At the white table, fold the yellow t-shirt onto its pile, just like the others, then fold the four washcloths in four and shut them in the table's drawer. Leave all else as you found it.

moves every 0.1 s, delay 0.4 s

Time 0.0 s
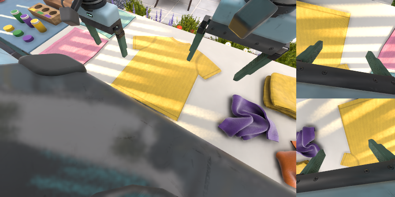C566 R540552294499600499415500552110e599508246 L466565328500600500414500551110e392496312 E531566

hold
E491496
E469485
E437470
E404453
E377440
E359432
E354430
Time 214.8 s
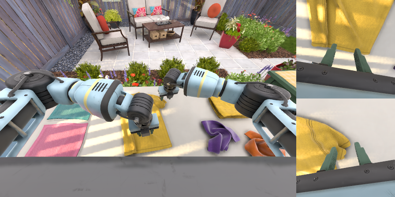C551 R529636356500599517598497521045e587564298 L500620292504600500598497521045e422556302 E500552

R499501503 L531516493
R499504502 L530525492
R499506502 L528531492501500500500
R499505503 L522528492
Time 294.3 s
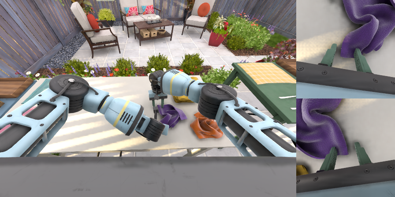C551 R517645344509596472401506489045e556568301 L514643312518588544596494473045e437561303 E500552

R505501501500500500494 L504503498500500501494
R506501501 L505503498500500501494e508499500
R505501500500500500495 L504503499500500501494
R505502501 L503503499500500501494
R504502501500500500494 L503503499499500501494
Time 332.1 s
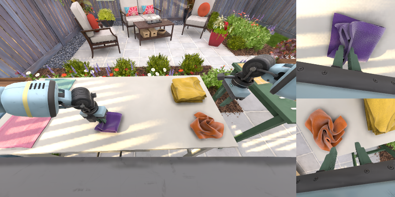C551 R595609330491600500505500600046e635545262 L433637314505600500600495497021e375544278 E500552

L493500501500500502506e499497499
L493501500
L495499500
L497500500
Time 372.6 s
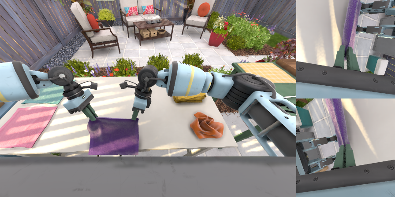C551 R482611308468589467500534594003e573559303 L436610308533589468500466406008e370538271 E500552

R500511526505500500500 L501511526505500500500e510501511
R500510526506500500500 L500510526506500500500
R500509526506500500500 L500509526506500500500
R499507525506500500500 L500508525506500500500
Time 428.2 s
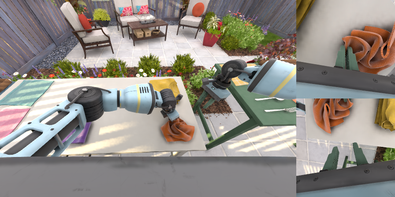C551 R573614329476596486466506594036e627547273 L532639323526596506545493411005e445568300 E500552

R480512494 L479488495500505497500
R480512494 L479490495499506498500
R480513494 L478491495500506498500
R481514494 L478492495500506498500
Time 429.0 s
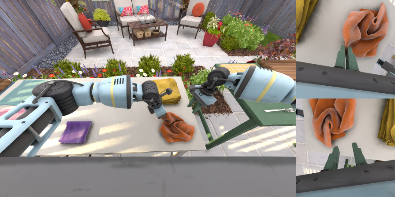C551 R558623324476596485466506594033e622552279 L516627319534594501532490406005e422564301 E500552

hold
hold
hold
hold
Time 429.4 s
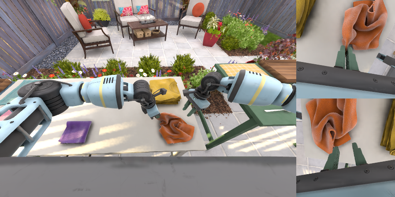C551 R554626323476596486466506594033e621553280 L511625318536593500528489405005e418563300 E500552

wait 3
R496504500500497500500 L499500500
R491509501500495500500
R487514501500492500500
R486517500500490500500
R490518499500490500500e487506510
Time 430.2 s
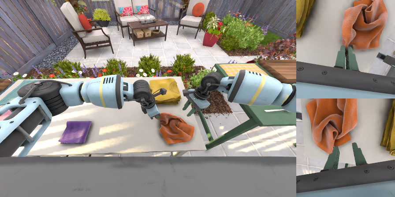C551 R554626323476596486465506594033e620553280 L511625318536593500528489405005e418563300 E500552

R494516500500491500500
R498514500
R500514500500498500500
R500510500
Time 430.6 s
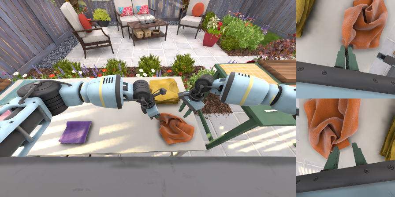C551 R548632323478596482454506588033e615557285 L511625318535593500528489405005e418563300 E500552

R500506500
R500503500
hold
hold
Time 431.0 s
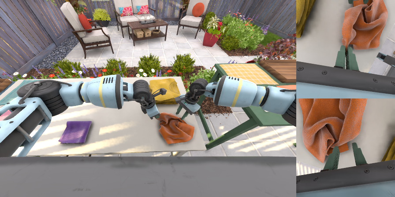C551 R548639323479596481448506585033e613559286 L511625318535593500528489405005e418563300 E500552

R500504500
R501507499
R501509499
R501509500
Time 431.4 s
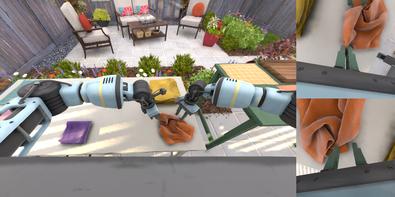C551 R547640323479596481448506585033e613560286 L511625318536593500528489405005e418563300 E500552

R501509500
R501508500501500500495
R502505498
R502502497500500500494
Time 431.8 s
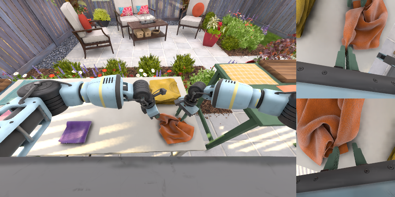C551 R548643323479596481448506585033e612561286 L511625318536593500528489405005e418563300 E500552

R503503496
R503502496500500500494
R503502495
R502503496500500500495
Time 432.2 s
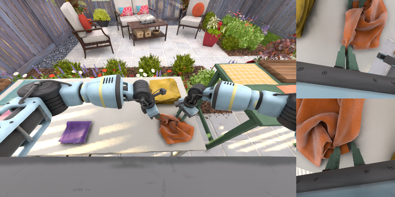C551 R549645323479596481448505585023e612562286 L511625318536593500528489405005e418563300 E500552

R502503496
R503503496
R502503496
hold
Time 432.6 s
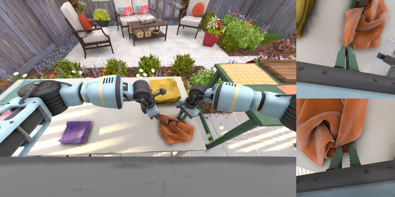C551 R549645321479596481448505585013e614562285 L511625318536593500528489405005e418563300 E500552

hold
R501503499500500500496
hold
R501503499500500500497
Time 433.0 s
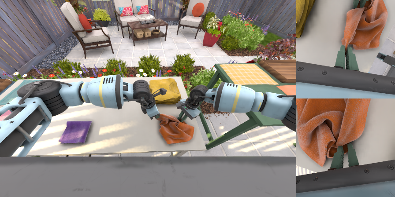C551 R550645320479596482448505585012e615562284 L511625318536593500528489405005e418563300 E500552

hold
R501503499500500500497
hold
hold
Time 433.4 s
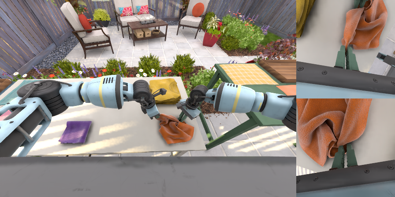C551 R550645320479596481448505585004e615562284 L511625318536593500528489405005e418563300 E500552

hold
R501498501
R502492503500501500504
R502484505499502500500 L500500501500501500500
R502478505499504499500 L499499500
R502476505499507499500 L497497500500502501500
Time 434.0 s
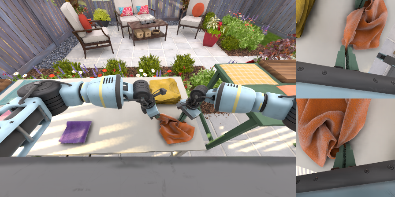C551 R550645320479596482448505585003e615562284 L511625318536593500528489405005e418563300 E500552

R502476504499509499500 L495494500500503502500
R502475504499510500500e506485498 L493491501499504502500
R502476503498510500500 L491490501499504501500
R502481503498508499500 L491490501499503501500
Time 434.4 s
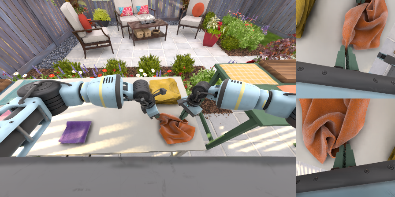C551 R551637322479596482452506587004e616558283 L511625318535594500527489404005e418563300 E500552

R502487502499506499500 L493492501500502501500
R501493501
hold
L500500500
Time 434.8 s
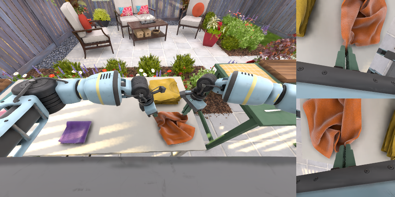C551 R552627323477596483465508593003e618553282 L507621319533594497522489403005e415560300 E500552

L500500500
hold
hold
R500492498499503500500 L499494498500501500500e499493501
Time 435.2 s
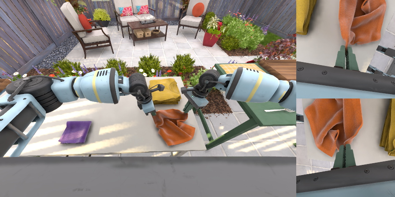C551 R552624324477596483469509595003e619552282 L506619319532595497521489403005e415559300 E500552

R500483496499505500500 L497487497499503501500
R499473494499507500500 L494478495499504501500
R499467491498508500500 L492474493498505501500
R498464490498509500500 L490471492498506501500
R498467489498510499500 L488473492498506502500
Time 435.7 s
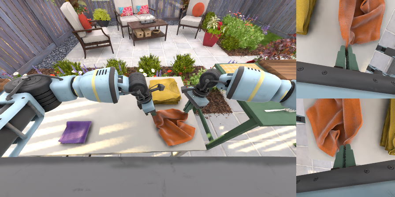C552 R552621323476596484472509596003e620550281 L506616318532595496519489402005e415557300 E500552

R498468489497510499500 L487473491498506501500
R496469489497508500500 L486474490498505501500
R493471488497505500500e500485499 L483473490497504501500
R489471486497503499500 L480472490497503501500
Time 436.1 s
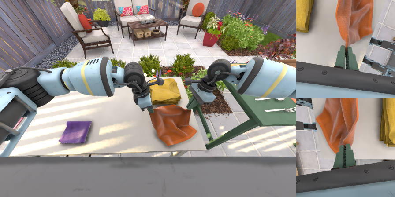C551 R551606319475595485485512598003e624545278 L502605315530595491511487401005e411551300 E500552

R483472486497502499500 L478472489497502501500
R479472485496501499500 L475473488496501501500
R476474484496501499500 L473474488496502500500
R473477483496502500500 L472477488496502500500
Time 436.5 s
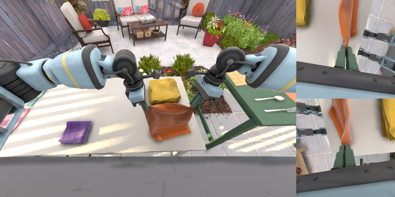C551 R548593314474595483494516599003e624539277 L494593311528595486506484401005e405545298 E500552

R472482484496502500500 L472481487496502501500
R473487484497501499500 L472486487496502501500
R474492484497501499500e484490512 L471492487497502501500e476495484
R473495484e483491512 L470495486497501501500
